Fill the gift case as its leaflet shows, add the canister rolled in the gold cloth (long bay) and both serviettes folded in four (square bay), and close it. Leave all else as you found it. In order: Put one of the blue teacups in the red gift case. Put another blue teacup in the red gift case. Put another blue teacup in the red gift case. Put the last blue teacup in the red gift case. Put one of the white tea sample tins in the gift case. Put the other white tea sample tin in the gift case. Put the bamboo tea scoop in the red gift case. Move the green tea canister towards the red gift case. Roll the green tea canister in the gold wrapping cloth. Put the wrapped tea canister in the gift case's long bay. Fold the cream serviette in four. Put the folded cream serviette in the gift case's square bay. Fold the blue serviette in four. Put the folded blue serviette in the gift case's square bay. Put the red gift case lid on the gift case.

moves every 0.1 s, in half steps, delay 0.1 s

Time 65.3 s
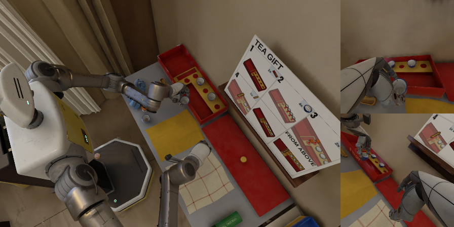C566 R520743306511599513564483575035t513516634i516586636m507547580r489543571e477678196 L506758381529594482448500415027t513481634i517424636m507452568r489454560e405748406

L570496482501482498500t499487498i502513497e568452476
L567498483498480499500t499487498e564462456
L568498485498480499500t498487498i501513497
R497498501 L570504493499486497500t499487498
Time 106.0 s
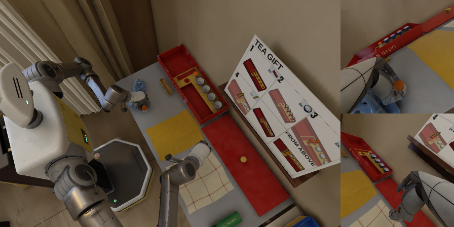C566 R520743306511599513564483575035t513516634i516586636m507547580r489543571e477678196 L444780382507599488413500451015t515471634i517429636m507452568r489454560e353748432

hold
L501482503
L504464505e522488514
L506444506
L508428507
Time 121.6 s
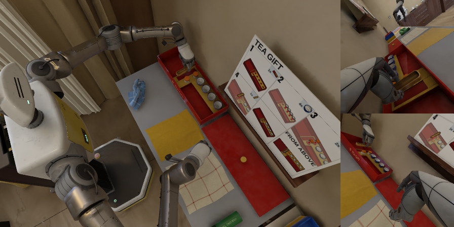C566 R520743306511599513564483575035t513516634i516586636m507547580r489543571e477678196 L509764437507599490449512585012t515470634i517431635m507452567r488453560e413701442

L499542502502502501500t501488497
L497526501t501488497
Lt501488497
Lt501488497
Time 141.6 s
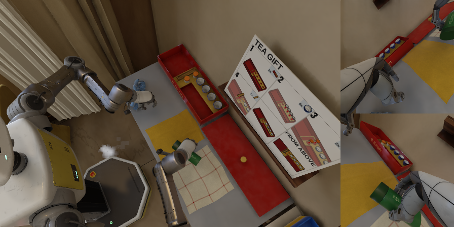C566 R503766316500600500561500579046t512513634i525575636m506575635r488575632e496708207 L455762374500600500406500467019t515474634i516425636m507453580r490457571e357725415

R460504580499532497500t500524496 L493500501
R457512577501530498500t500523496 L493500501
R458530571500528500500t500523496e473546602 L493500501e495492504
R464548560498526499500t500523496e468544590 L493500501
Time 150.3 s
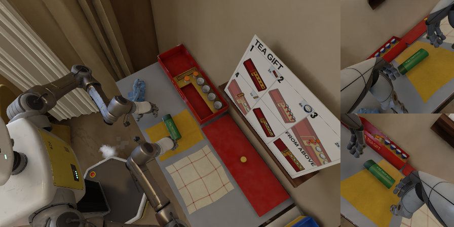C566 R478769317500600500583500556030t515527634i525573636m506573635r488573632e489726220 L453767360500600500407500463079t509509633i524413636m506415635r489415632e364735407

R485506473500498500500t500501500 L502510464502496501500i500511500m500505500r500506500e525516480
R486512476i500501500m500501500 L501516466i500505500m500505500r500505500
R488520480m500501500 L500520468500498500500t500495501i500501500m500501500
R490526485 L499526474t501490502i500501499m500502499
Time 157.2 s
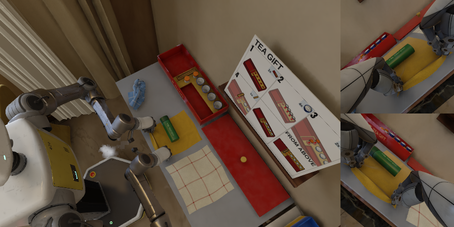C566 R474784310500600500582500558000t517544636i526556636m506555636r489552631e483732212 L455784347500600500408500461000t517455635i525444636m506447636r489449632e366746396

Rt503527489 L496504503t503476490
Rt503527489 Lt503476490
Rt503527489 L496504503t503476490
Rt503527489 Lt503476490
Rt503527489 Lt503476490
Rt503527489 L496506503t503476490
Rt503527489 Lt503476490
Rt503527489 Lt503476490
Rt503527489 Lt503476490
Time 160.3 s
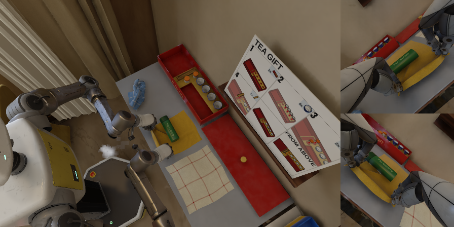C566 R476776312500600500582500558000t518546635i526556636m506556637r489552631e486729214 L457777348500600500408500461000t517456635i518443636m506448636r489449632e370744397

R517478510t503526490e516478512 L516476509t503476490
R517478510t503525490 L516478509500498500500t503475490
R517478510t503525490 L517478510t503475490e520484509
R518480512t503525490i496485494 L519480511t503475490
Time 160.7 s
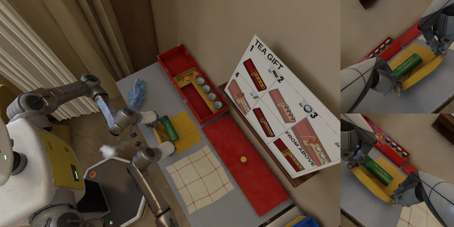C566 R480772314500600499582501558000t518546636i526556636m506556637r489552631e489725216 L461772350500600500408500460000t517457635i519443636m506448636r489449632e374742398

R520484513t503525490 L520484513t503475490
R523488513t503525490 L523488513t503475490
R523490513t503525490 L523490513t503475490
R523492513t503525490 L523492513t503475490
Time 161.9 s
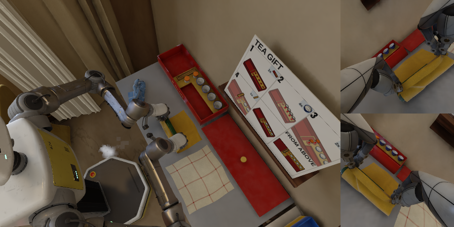C566 R494767322500600499582501558000t518546635i526556636m506556637r489552631e493719220 L474767358499600500408500460000t517457635i519443636m506448636r489449632e382736400

Rt503525490 Lt503475490
Rt503525490 Lt503475490
Rt503525490 Lt503475490
Rt503525490 L497498501t503475490
Rt503525490 Lt503475490
Rt503525490 Lt503475490
Rt503525490 Lt503475490
Rt503525490 Lt503475490
Rt503525490 Lt503475490
Rt503525490 Lt503475490
Rt503525490 Lt503475490
Rt503525490 Lt503475490
Rt503525490 Lt503475490
Rt503525490 Lt503475490
Rt503525490 Lt503475490
Rt503525490 Lt503475490
Rt503525490 Lt503475490
Rt503525490 Lt503475490
Rt503525490 Lt503475490
Rt503525490 Lt503475490
Rt503525490 Lt503475490
Rt503525490 Lt503475490
Rt503525490 Lt503475490
Rt503525490 Lt503475490
Rt503525490 Lt503475490
Rt503525490 Lt503475490
Rt503525490 Lt503475490
Rt503525490 Lt503475490
Rt503525490 Lt503475490
Rt503525490 Lt503475490
Rt503525490 Lt503475490
Rt503525490 Lt503475490
Rt503525490 Lt503475490
Rt503525490 Lt503475490
Rt503525490 Lt503475490
Rt503525490 Lt503475490
Rt503525490 Lt503475490
Rt503525490 Lt503475490
Rt503525490 Lt503475490
Rt503525490 Lt503475490
Rt503525490 Lt503475490
Rt503525490 Lt503475490
Rt503525490 Lt503475490
Rt503525490 Lt503475490
Rt503525490 Lt503475490
Rt503525490 Lt503475490
Rt503525490 Lt503475490
Rt503525490 Lt503475490
Rt503525490 Lt503475490
Rt503525490 Lt503475490
Rt503525490 Lt503475490
Rt503525490 Lt503475490
Rt503525490 Lt503475490
Rt503525490 Lt503475490
Rt503525490 Lt503475490
Rt503525490 Lt503475490
Rt503525490 Lt503475490
Rt503525490 Lt503475490
Rt503525490 Lt503475490
Rt503525490 Lt503475490
Rt503525490 Lt503475490
Rt503525490 Lt503475490
Rt503525490 Lt503475490
Rt503525490 Lt503475490
Rt503525490 Lt503475490
Rt503525490 Lt503475490
Rt503525490 Lt503475490
Rt503525490 Lt503475490
Rt503525490 Lt503475490
Rt503525490 Lt503475490
Rt503525490 Lt503475490
Rt503525490 Lt503475490
Rt503525490 Lt503475490
Rt503525490 Lt503475490
Rt503525490 Lt503475490
Rt503525490 Lt503475490
Rt503525490 Lt503475490
Rt503525490 Lt503475490
Rt503525490 Lt503475490
Rt503525490 Lt503475490
Rt503525490 Lt503475490
Rt503525490 Lt503475490
Rt503525490 Lt503475490
Rt503525490 Lt503475490
Rt503525490 Lt503475490
Rt503525490 Lt503475490
Rt503525490 Lt503475490
Rt503525490 Lt503475490
Rt503525490 Lt503475490
Rt503525490 Lt503475490
Rt503525490 Lt503475490
Rt503525490 Lt503475490
R497498498t503525490 Lt503475490
R490500494t503525490e504496497 L491500495t503475490
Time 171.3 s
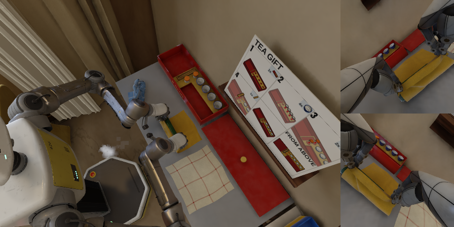C566 R494767322500600500582500558000t518546635i526556636m506556637r489552631e493719220 L474767358500600500408500460000t517457635i519443636m506448636r489449632e382736400

R483500490t503525490 L483500490t503475490e494500503
R475502484t503525490 L472500484t503475490e489502503
R465502480500498500500t503525490 L466502479500502500500t503475490
R462506478t503525490 L464506478500502500500t503475490
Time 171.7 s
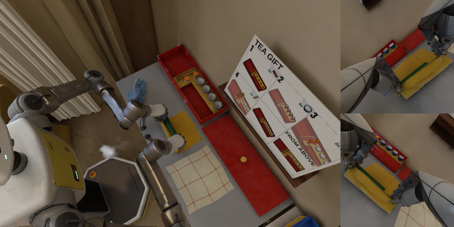C566 R490767320500600500582500558000t518546635i526556636m506556637r489552631e492720218 L470768355500600500408500460000t517457635i519443636m506448636r489449632e379737400

R463508479t503525490 L466508479t503475490
R467514481t503525490 L467514481t503475490
R469520482t503525490 L470520483t503475490
R470524483t503525490 L472524484t503475490
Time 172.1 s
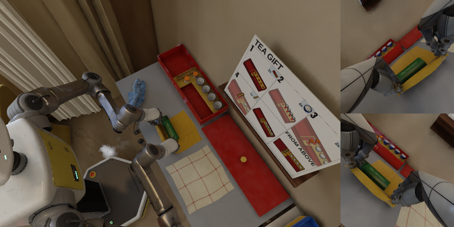C566 R483769316500600500581500558000t518546635i526556636m506556637r489552631e490723216 L464770352500600500408500461000t517457635i519443636m506448636r489449632e376740399

R472528484t503525490 L474526485t503475490
R474528485t503525490 L474528485t503475490
R476530486t503525490e489516491 L476530486t503475490
R479532488t503525490m500490495e489514491 L481532489t503475490e481510496
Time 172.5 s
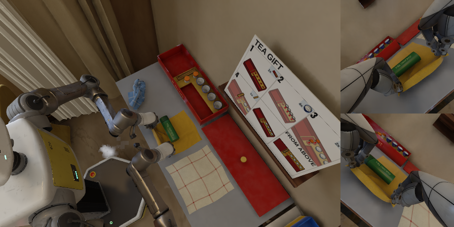C566 R477776312500600500581500558000t518546635i526556636m506556637r489552631e486729214 L458776348500600500408500461000t517457635i519443636m506448636r489449632e370744397

R483532490t503525490e486516492 L484532491t503475490e483508497
R486528492t503525490e490514494 L488528493t503475490e486506497
R491520495t503525490 L491520495t503475490
Rt503525490 Lt503475490
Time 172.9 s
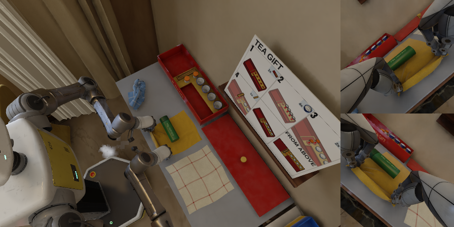C566 R474782311500600500581500558000t518546635i526556636m507556637r489552631e484731213 L455782347500600500408500461000t517457635i519443636m506448636r489449632e367745396

R497502498t503525490 L498502499t503475490
Rt503525490 Lt503475490
Rt503525490 Lt503475490
Rt503525490 Lt503475490
Rt503525490 Lt502478491i503516494m500504497r500498500
Rt503525490 Lt500493496i504507497m501493500r500492500
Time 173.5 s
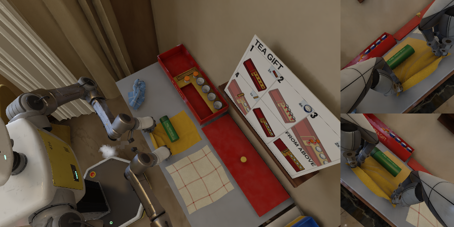C566 R473784310500600500581500558000t518546635i526556636m508556637r489552631e484732212 L455784346500600500408500461000t517457635i519443636m506448636r489449632e367746396

Rt503525490 Lt498509498i504490499m501487500r500478502
Rt503525490 Lt498515499i501484500m500484500r500485500
Rt503525490 Lt497517500i501481500m500485500r500492499
Rt503525490 Lt498509501i501490500r500496499
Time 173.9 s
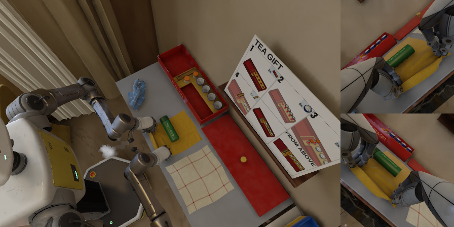C566 R473784310500600500581500558000t518547635i526556636m508556637r489552631e484732212 L455784346500600500408500461011t516463633i524436635m506436635r489431633e367746396

Rt503525490 Li501498499
Rt503525490 Lt500499500i500501500m500499500
Rt503525490 L498498499i500501500
Rt503525490
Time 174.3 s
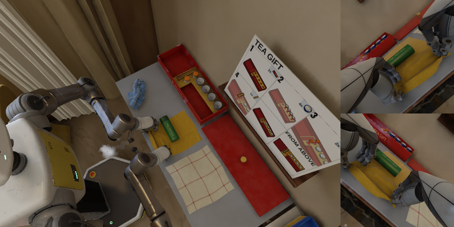C566 R473784310500600500581500558000t518546635i526556636m508556637r489552631e484732212 L455784346500600500408500461028t515471634i525427635m506427635r489427632e367746396

Rt503525490
Rt503525490
Rt503525490
Rt503525490
Rt503525490
Rt503525490
Rt503525490
Rt503525490
Rt503525490
Rt503525490 L498498499t500502500i500498500m500498500r500497500
Rt503525490 L498488499t499505500i500495500m500495500r500494500
Rt503525490 L497478501t499506500i500495500m500495500
Rt503525490 L501466503i500496500
Rt503525490 L504456505
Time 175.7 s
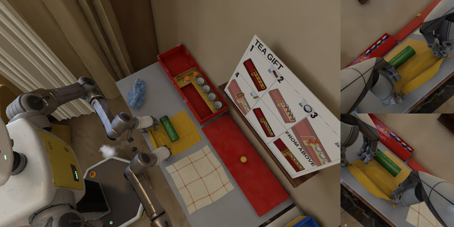C566 R473784310500600500581500558000t518546635i526556636m508556637r489552631e484732212 L455781347500600500408500461038t514476634i525422635m506422635r489422632e367745396

Rt503525490 L514456512500498500500
Rt503525490 L524464518500494500500
Rt503525490 L531470522500492500500
Rt503525490 L536474522500492500500e532482509
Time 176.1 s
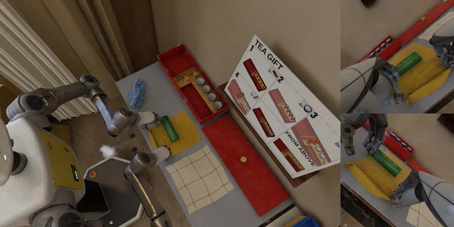C566 R473784310500600500581500558000t518546635i526556636m508556637r489552631e484732212 L459772350500600500409500458040t514477634i525421635m506422635r489421632e371743398

Rt503525490 L536478522501492498500
Rt503525490 L535476524501492498500
Rt503525490 L528480520500494500500
Rt503525490 L520486513500494500500
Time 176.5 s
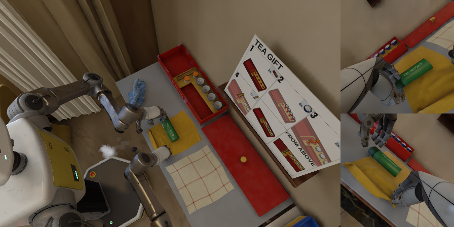C566 R473784310500600500581500558000t518546635i526556636m508556637r489552631e484732212 L467768355500600500412500453040t514477634i525421635m506422635r489421632e378740399

Rt503525490 L510490506
Rt503525490
Rt503525490
Rt503525490
Rt503525490
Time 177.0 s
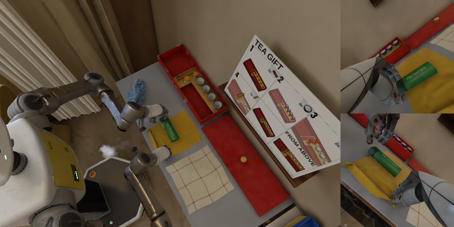C566 R473784310500600500581500558000t518546635i526556636m508556637r489552631e484732212 L469766356500600500413500451040t514477634i525421635m506422635r489421632e380739399

Rt503525490
Rt503525490
Rt503525490
Rt503525490
Rt503525490
Rt503525490
Rt503525490
Rt503525490
Rt503525490
Rt503525490
Rt503525490
Rt503525490
Rt503525490
Rt503525490
Rt503525490 Lt500501500i500499500m500498500r500498500
Rt503525490 L503500499498500499500t499505500i500495500m500494500r500494500
Rt503525490 L508502498495502497500t499508500i500492500m500491500r500491500
Rt503525490 L515504494491502495500t498510500i500490500m500490500r500490499
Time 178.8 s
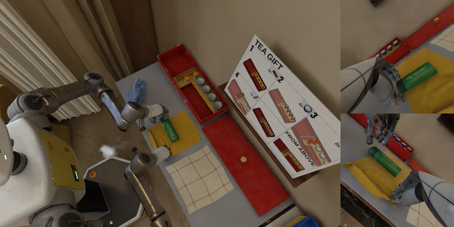C566 R473784310500600500581500558000t518546635i526556636m508556637r489552631e484732212 L470767356501600499413500451046t514480634i525418635m506418635r489417632e380739398

Rt503525490 L520506493490502494500t499509500i500491500m500491500r500491499
Rt503525490 L523506492489502491500
Rt503525490 L522506494489504491500r500497500
Rt503525490 L519508495488504493500
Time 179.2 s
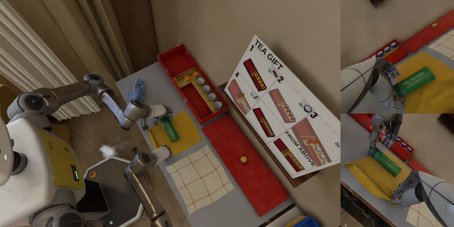C566 R473784310500600500581500558000t518546635i526556636m508556637r489552631e484732212 L475768354506599490412500453066t512490634i525408635m506407635r489407631e379740398

Rt503526490 L516512495490502494500
Rt503526490 L512520495
Rt503526490 L504524497e495506497
Rt503526490 L499526497e494504499
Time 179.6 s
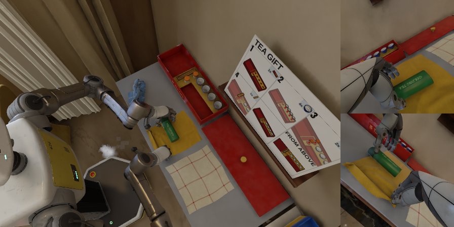C566 R473784310500600500581500558000t518546636i526557636m508556637r489552631e484732212 L478772353507599485411500454067t512491634i525408635m506407635r489407631e378742396

Rt503526490 L498524499
Rt503526490 L500524500
Rt503526490 L497526501
Rt503526490 L497522501
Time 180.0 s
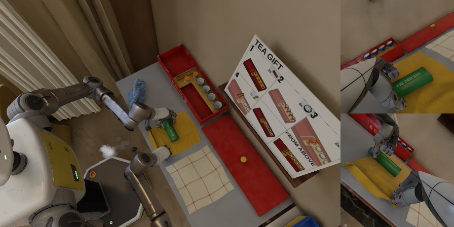C566 R473784310500600500581500558000t518547636i526557637m508556637r489552631e484732212 L478778353508599485411500454067t512491634i525408635m506407635r489407631e377743396

Rt503526490 L498514499
Rt503526490
Rt503526490 L498500499498500499500
Rt503526490
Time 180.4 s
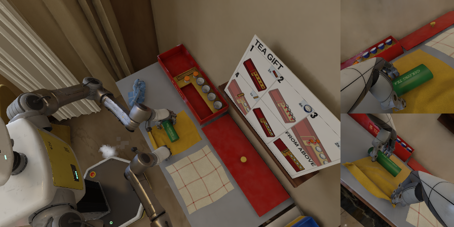C566 R473784310500600500581500558000t518547636i526557637m508556637r489552631e484732212 L478781353508599485411500454067t512491634i525408635m506407635r489407631e376744395

Rt503526490
Rt503526490
Rt503526490i495484494 Lt501497500i500503500m500503500r500503500
Rt503526490 Lt501495500i500505500m500505500r500505500
Rt503526490 Lt501495500i500505500m500505500r500505500
Rt503526490 Lt501496500i500505500m500505500r500505500
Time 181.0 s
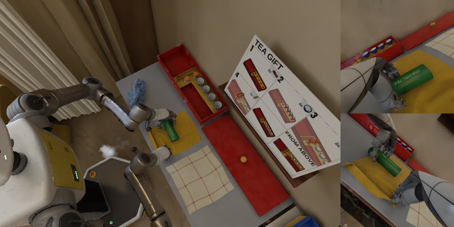C566 R473784310500600500581500558000t518547636i525557637m508556637r489552631e484732212 L478781353508598484411500454062t512488634i525410635m506410635r489409631e375744395

Rt503526489 Lt501496500i500505500m500505500r500505500
Rt503526489 Lt501496500i500505500m500505500r500505500
Rt503526490 Lt501496500i500505500m500505500r500505500
Rt503526490 Lt501496500i500505500m500505500r500505500
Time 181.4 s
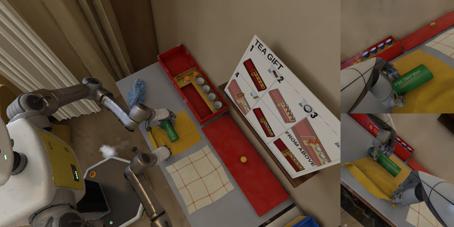C566 R473784310500600500581500558000t518546636i524557637m508556637r489552631e484732212 L478781353508598484411500454051t513483634i525416635m506416635r489416631e375744395

Rt503526490 Lt500499500i500501500m500501500r500505500
Rt503526490 Lt500492499i500503499m500501499r500504500
Rt503526490 Lt501484498i499507499m500503499r500501500
Rt503526490 Lt502478496i499510498m500505499r500502500
Rt503526490 Lt501479496
